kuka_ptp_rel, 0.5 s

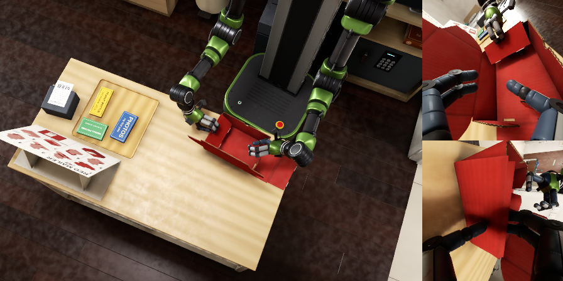R joints 2 15 79 22 -89 -94, 571 -70 825, 3 88 -47, -11 47 88, 24, tips 0 -17 124, 12 25 131, -12 23 132. L joints 9 13 86 42 -114 -38, 564 99 881, 35 -86 -38, -72 2 -69, 43, tips 0 30 129, 12 -30 130, -12 -30 130. Torso joints 613. Base. Camera 1128 228 2548, -28 -16 -95, -52 85 1

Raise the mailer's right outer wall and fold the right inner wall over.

R: GRIP(9.4)
R: SET_thumb({thumb_x 0.0, thumb_y -0.8, thumb_z 1.0})
L: PTP_REL {A1 1.14, A2 -6.16, A3 3.94, A4 16.48, A5 3.36, A6 30.48}
L: GRIP(44.6)
L: SET_thumb({thumb_x 0.0, thumb_y 1.0, thumb_z 0.7})
